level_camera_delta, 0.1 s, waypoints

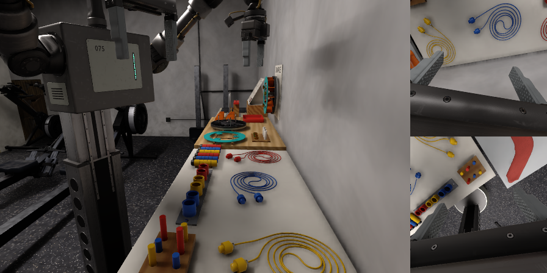R -99 -37 444, 0 100 0, -53 0 -85, 110. L 161 -29 806, 0 100 0, 53 0 85, 110. Base. Camera 474, -1 26 96, 100 2 0

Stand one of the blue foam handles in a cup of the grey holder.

R505501502500500501500 L505503502500500501500 B500500581
